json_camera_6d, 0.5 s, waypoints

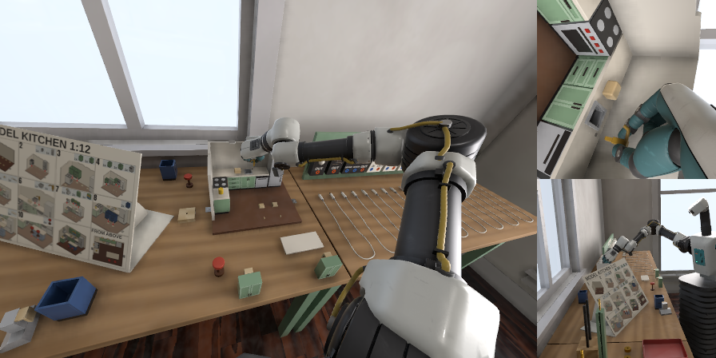R -55 -71 683, 1 21 98, -100 -2 2, 0, tips 15 37 124, 16 58 125, 6 45 65, -10 42 57, -22 41 52. Base. Head -45 30. Camera 503, 13 -79 -61
{"arm": {"position": [-0.055, -0.071, 0.683], "rotation": [-0.024, 0.977, -0.210, -1.000, -0.021, 0.018], "gripper": 0.000, "thumb": [0.015, 0.037, 0.124], "index": [0.016, 0.058, 0.125], "middle": [0.006, 0.045, 0.065], "ring": [-0.010, 0.042, 0.057], "little": [-0.022, 0.041, 0.052]}, "base": [0.000, 0.000, 0.000], "head": [-0.787, 0.523]}

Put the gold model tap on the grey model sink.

{"arm": {"position": [-0.059, -0.064, 0.693], "rotation": [0.017, 0.978, -0.209, -1.000, 0.012, -0.025], "gripper": 0.000, "thumb": [0.015, 0.043, 0.122], "index": [0.016, 0.052, 0.124], "middle": [0.006, 0.045, 0.065], "ring": [-0.010, 0.043, 0.057], "little": [-0.021, 0.040, 0.052]}, "base": [0.000, 0.000, -0.001], "head": [-0.786, 0.523]}
